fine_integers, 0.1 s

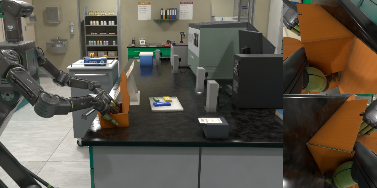R 549 -60 21, 68 0 -74, -13 98 -13, 4, tips 14 35 125, 20 54 124, 4 53 124, -12 53 120, -27 53 109. L 548 159 24, 73 5 -68, -4 100 3, 0, tips 20 -43 123, 24 -56 126, 4 -52 124, -12 -49 121, -28 -52 109. Base. Camera 569 -1659 600, 8 97 -25, 100 -8 -1
54938,-5966,2066,-2222,23915,-933,396,1355,3487,12451,2015,5434,12382,416,5331,12410,-1230,5255,12045,-2705,5326,10918,54751,15854,2357,-288,23209,600,0,1965,-4347,12302,2438,-5624,12589,368,-5204,12438,-1195,-4926,12076,-2771,-5191,10897,0,0,0

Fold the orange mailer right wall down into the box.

54653,-6058,-150,-2430,23673,-710,0,1606,5286,11803,2016,5036,12238,425,5048,12287,-1272,5254,12031,-2704,5382,10917,54634,15957,1790,-216,23309,704,0,1710,-7249,10702,1928,-3487,11612,440,-4513,12069,-1178,-4800,12003,-2780,-5261,10947,-3,-8,3
